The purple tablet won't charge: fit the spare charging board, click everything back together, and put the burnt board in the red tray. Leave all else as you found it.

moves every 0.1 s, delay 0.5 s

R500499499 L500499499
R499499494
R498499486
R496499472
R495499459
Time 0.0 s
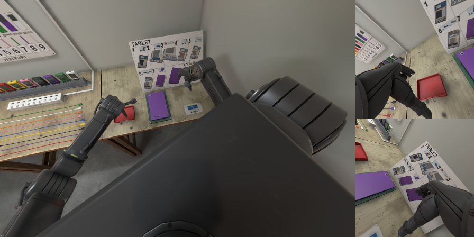C567 R509649363500600500440500580080t513490603i518589604m503590605r489590602l476588586e561621282 L429656329500600500560500420081t513510603i518411604m503411605r489410602l476412586e415604239 E463566

R494499456
R495499461
R496499473
hold
R499500494 L500500499
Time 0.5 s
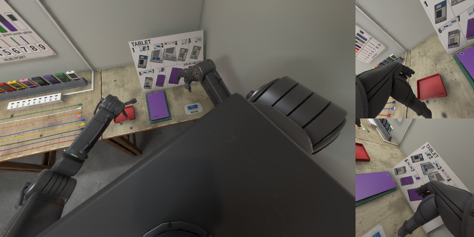C567 R508649359500600500440500580080t513490603i518589604m503590605r489590602l476588586e561621279 L429656329500600500560500420081t513510603i518411604m503411605r489410602l476412586e415604239 E463566

hold
hold
hold
hold
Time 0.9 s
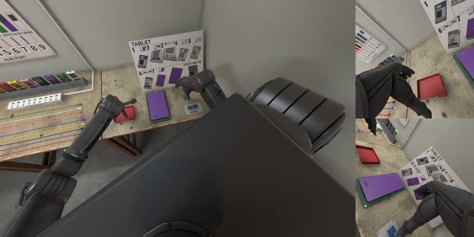C567 R506649347500600500440500580080t513490603i518589604m503590605r489590602l476588586e563622270 L429656329500600500560500420081t513510603i518411604m503411605r489410602l476412586e415604239 E463566

hold
R500499498
hold
R500499497
hold
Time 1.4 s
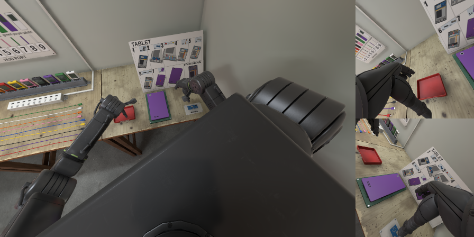C567 R506649346500600500440500580080t513490603i518589604m503590605r489590602l476588586e563622268 L429657329500600500560500420081t513510603i518411604m503411605r489410602l476412586e415604239 E463566

R500499498
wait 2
B500500499
B501502494
B502506486
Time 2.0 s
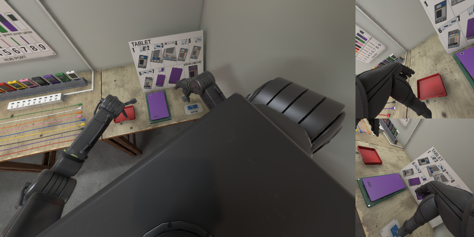C567 R506649345500600500440500580080t513490603i518589604m503590605r489590602l476588586e563622268 L429657329500600500560500420081t513510603i518411604m503411605r489410602l476412586e415604239 E463566

B504511476
B506515467
B507518458
B509521450
B510524442
B511527436
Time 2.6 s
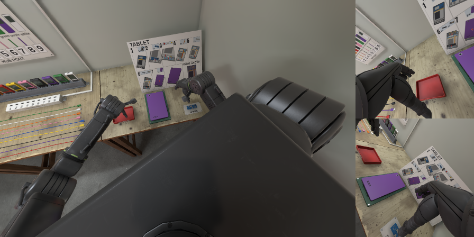C567 R506649345500600500440500580080t513490603i518589604m503590605r489590602l476588586e562622267 L428656329500600500560500420081t513510603i518411604m503411605r489410602l476412586e414604239 E463566

B513529431
B514531426
B514532423
B515533421
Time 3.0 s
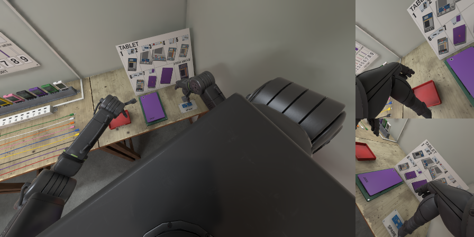C567 R506649345500600500440500580080t513490603i518589604m503590605r489590602l476588586e563622268 L429657329500600500560500420081t513510603i518411604m503411605r489410602l476412586e415604239 E463566

B515533420
B515533420
B514533421
B514532424
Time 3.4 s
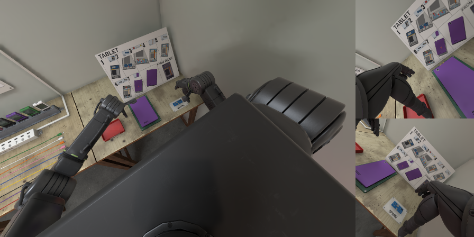C567 R506649345500600500440500580080t513490603i518589604m503590605r489590602l476588586e563622268 L429656329500600500560500420081t513510603i518411604m503411605r489410602l476412586e415604239 E463566

B513530428
B512528433
B511526438
B510523445
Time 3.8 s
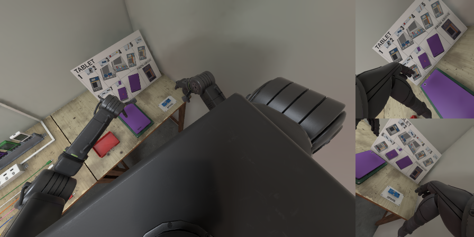C567 R506649345500600500440500580080t513490603i518589604m503590605r489590602l476588586e562622266 L429657329500600500560500420081t513510603i518411604m503411605r489410602l476412586e414604241 E463566

B508520453
B507516462
B505513470
B503509479
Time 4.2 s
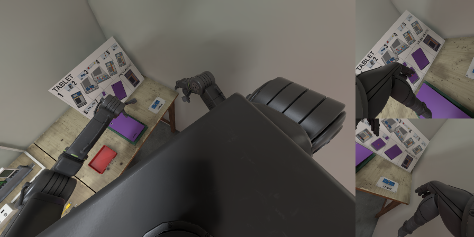C567 R506649345500600500440500580080t513490603i518589604m503590605r489590602l476588586e563622268 L429657329500600500560500420081t513510603i518411604m503411605r489410602l476412586e415604239 E463566

B502505489
hold
hold
hold
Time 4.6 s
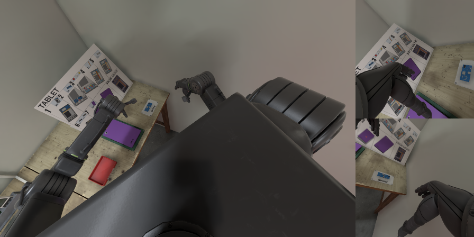C567 R506649345500600500440500580080t513490603i518589604m503590605r489590602l476588586e563622268 L429657329500600500560500420081t513510603i518411604m503411605r489410602l476412586e415604239 E463566

L499495492500502500500
L498489483500505500500
L495479468500509500500
L494470454500513500500
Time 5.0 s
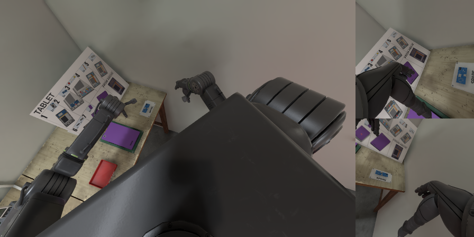C567 R506649345500600500440500580080t513490603i518589604m503590605r489590602l476588586e563622268 L429656329500600500560500420081t513510603i518411604m503411605r489410602l476412586e415604239 E463566

L492461440500517500500
L491455431500520499500
L491455430499520499500e456469438
L493459436499519500500e462465443
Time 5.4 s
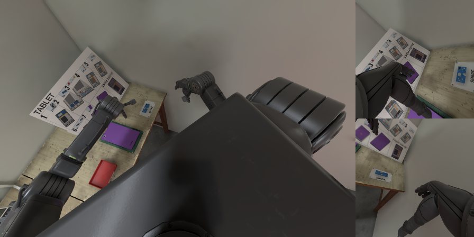C567 R506649345500600500440500580080t513490603i518589604m503590605r489590602l476588586e563622268 L428655327500600500558500419081t513510603i518411604m503411605r489410602l476412586e413604237 E463566

L495468450499515500500
L497477464499511500500
L498486479
hold
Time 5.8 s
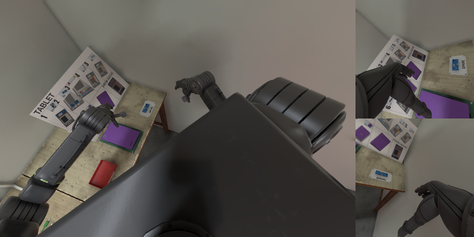C567 R506649345500600500440500580080t513490603i518589604m503590605r489590602l476588586e563622268 L426642307500600501541501409081t513510603i518411604m503410605r489410602l476412586e397598215 E463566

L500497496
hold
hold
hold
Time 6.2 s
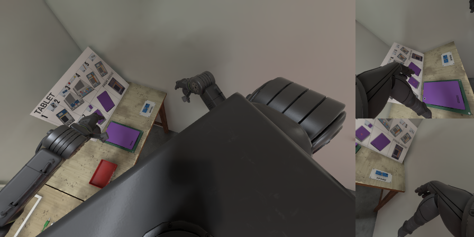C567 R506649345500600500440500580080t513490603i518589604m503590605r489590602l476588586e563622269 L424632292499600501525501403081t513510603i518411604m503410605r489410602l476412586e390590203 E463566

hold
L501499499
hold
hold
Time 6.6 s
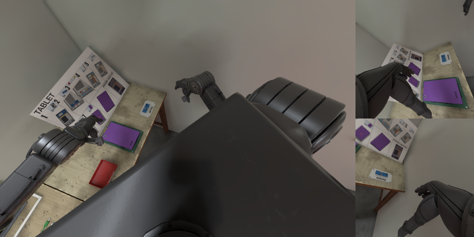C567 R506649345500600500440500580080t513490603i518589604m503590605r489590602l476588586e563622269 L423631290500600500524500403081t513510603i518411604m503410605r489410602l476412586e389589202 E463566

R498498499500499501500
R486494500501496502500
R465484499503489505500e496501520
R440473496505480509500e493499535
R420462489507471512500e491496550
R407454478508463513500e488491562
R406452464508457511500e487483572
R416456452507454508500e488474578
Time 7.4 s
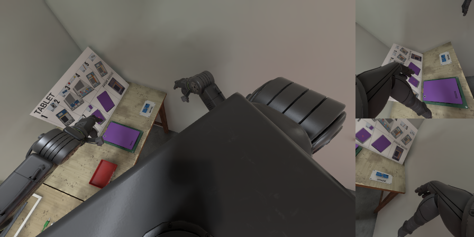C567 R501647346498600501437498577080t513490603i518589604m503590605r489590602l476588586e562622271 L423631290500600500524500403081t513510603i518411604m503410605r489410602l476412586e389589202 E463566

R436467445506453503500e490464578 L501499498
R459480445504456498500e494456574
R482494451503462493500e498451567
R501505462501469489500e502449558
